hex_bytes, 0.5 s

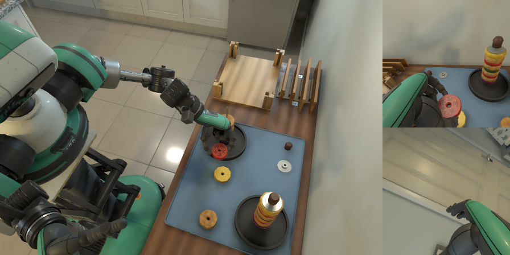R -127 394 48, 98 -17 -1, 1 11 -99, 96, tips 15 -12 123, 21 106 124, 4 106 125, -13 107 122, -28 104 102. L 45 686 402, 7 91 -42, -99 0 -17, 29, tips 15 -16 124, 15 -77 125, 6 -45 65, -10 -41 58, -22 -41 53. Base. Camera 855, -5 82 58, 100 6 0

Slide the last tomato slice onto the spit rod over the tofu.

80080080080080080000080080080080080080080080080080080080080080080064466A368800800800D9D800800800800800800800800800800800800800800800800800800
